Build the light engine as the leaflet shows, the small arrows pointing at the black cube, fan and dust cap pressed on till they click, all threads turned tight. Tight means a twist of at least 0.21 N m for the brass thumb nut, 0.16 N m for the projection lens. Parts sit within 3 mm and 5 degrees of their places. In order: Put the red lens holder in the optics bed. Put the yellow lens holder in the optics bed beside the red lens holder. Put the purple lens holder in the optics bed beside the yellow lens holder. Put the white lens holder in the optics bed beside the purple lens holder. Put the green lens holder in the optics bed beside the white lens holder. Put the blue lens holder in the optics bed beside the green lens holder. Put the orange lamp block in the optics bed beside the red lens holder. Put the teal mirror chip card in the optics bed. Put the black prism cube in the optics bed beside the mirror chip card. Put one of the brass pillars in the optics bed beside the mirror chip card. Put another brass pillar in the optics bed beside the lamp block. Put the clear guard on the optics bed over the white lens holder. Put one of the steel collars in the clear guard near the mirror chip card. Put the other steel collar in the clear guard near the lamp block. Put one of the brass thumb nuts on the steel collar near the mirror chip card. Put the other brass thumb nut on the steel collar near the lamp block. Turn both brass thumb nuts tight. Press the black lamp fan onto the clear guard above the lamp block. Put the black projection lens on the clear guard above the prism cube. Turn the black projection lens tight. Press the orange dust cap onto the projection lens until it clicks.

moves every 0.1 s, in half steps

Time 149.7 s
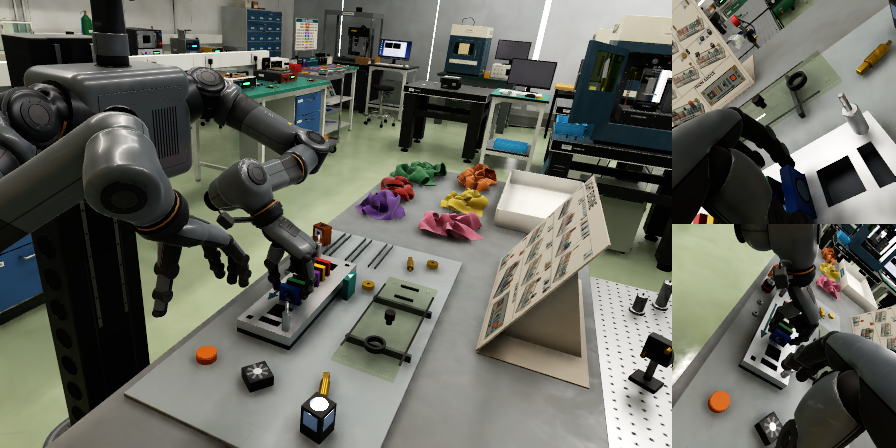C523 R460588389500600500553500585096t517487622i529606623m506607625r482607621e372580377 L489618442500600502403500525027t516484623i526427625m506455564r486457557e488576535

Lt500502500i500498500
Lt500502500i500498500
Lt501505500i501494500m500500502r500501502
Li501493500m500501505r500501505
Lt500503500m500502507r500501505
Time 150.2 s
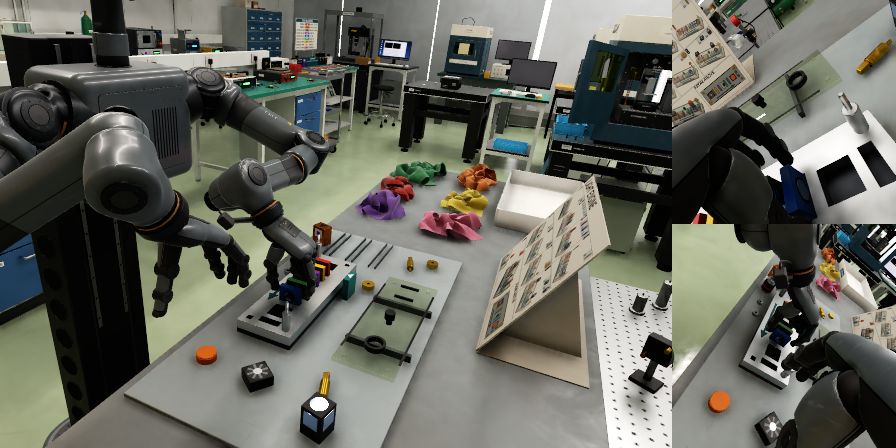C523 R460588389500600500553500585096t517487622i529606623m506607625r482607621e372580377 L489618442500600502403499525034t517489623i527421625m506456567r487458560e488576536

Lm500501507r500501505
Lm500500506r500501505
Lr500501504
Lt500499500r500501503
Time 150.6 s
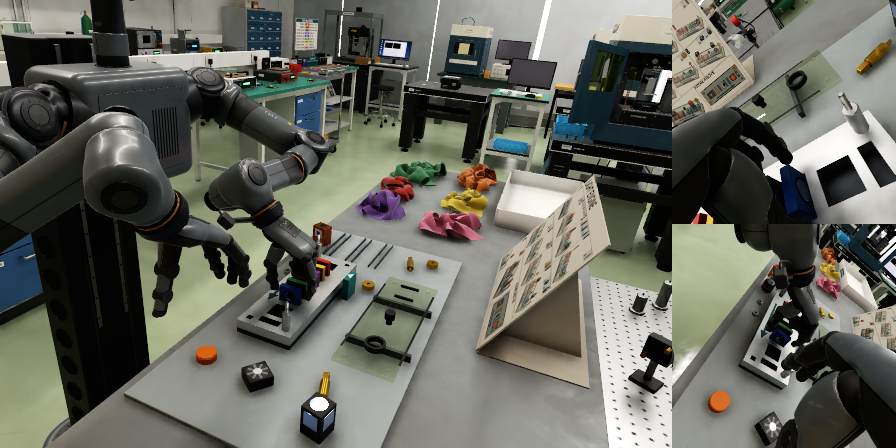C523 R460588389500600500553500585096t517487622i529606623m506607625r482607621e372580377 L489618442500600502403499525035t517489623i527419625m506456574r487459566e488576536

Lm500500501
Lm500500501
hold
Rm500493500r500499500
Rm500467495r502480501
Ri500499500m500444474r504448488
Rm500448458r505437459
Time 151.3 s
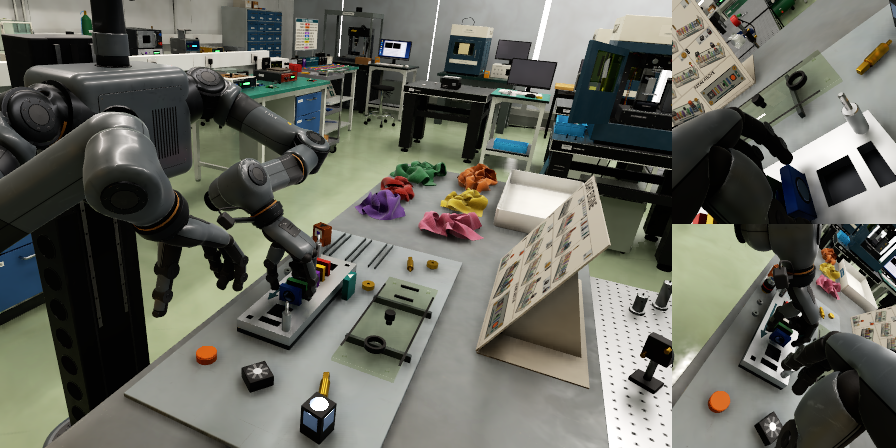C523 R460588389500600500553500585092t517487622i529606623m506586623r483595622e372580377 L489618442500600502403499525035t517489623i527419625m506456575r487460566e488576536

Rm500470460r503456448
Rr501484459
Rm500497492
Rm500499494r500500494
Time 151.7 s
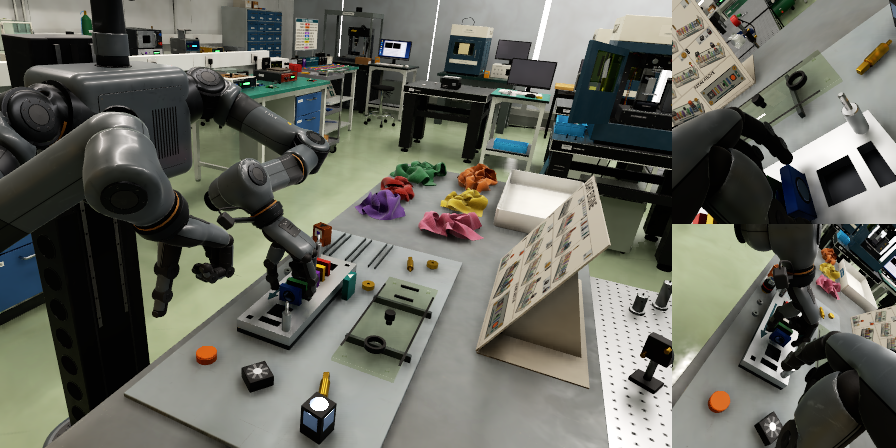C523 R460588389500600500553500585071t517487622i529605624m506544579r487540570e372580377 L489618442500600502403499525035t517489623i527419625m506456575r487460566e488576536

Rm500500496 L500498500
L500488500
L499476503500502500500
L504466512500506500500
